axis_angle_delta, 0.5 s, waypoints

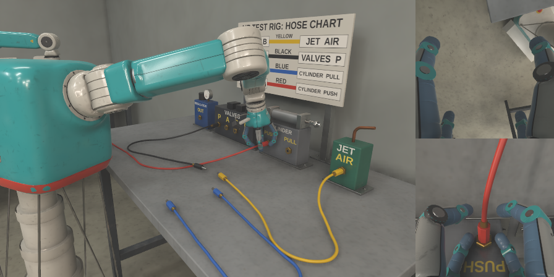R 447 -533 54, 21 -11 -97, 95 26 17, 43, tips 0 -28 123, 28 0 123, 0 28 123, -29 0 123. L 369 328 171, 0 0 -100, 0 -100 0, 126, tips 0 73 123, 73 0 123, 0 -73 123, -73 0 123. Base. Camera -478 -793 385, 85 42 -31, 44 -90 -1

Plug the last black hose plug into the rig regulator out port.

right position: -0.9 0.5 1.5; rotation: 0.90 0.40 0.15 0.4; gripper: 4.0; thumb: 0.0 0.1 0.0; index: -0.1 0.0 0.0; middle: 0.0 -0.1 0.0; ring: 0.2 0.0 0.0
left position: 0.0 0.0 0.0; rotation: -0.73 0.44 -0.52 0.4
base: 0.0 0.0 0.0
